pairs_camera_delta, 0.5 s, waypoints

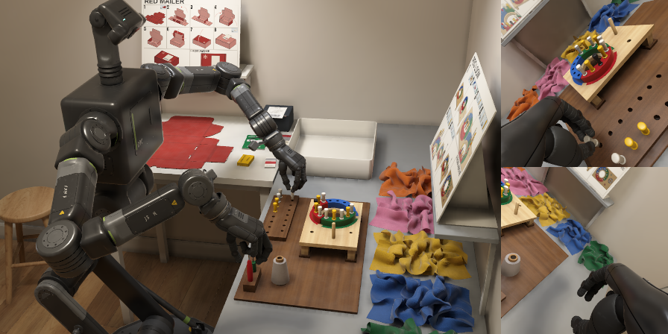R -4 207 1404, 5 89 46, 100 -2 -7, 30, tips 15 24 124, 23 69 126, 6 69 125, -10 40 66, -21 39 59. L 134 65 1962, 5 89 46, -87 -18 45, 4, tips 15 -36 125, 24 -54 126, 6 -57 125, -10 -41 65, -21 -39 59. Base. Camera 1039, -5 -89 -46

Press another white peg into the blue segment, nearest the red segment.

R: position x=+0 y=+0 z=+0 rotation rx=+0.5 ry=-0.2 rz=-0.1 grip=-1 thumb thumb_x=+0 thumb_y=+0 thumb_z=+0 middle middle_x=+0 middle_y=-1 middle_z=+0 ring ring_x=+0 ring_y=+0 ring_z=+0 little little_x=-1 little_y=+0 little_z=+0 | L: position x=+53 y=-39 z=-82 rotation rx=+0.1 ry=+0.0 rz=-0.1 grip=-4 thumb thumb_x=+2 thumb_y=-16 thumb_z=-6 index index_x=-2 index_y=+8 index_z=-3 middle middle_x=+0 middle_y=+8 middle_z=-3 ring ring_x=+0 ring_y=+0 ring_z=-6 little little_x=+1 little_y=-1 little_z=-4 | base forward=+0 left=+0 turn_left=+0.0
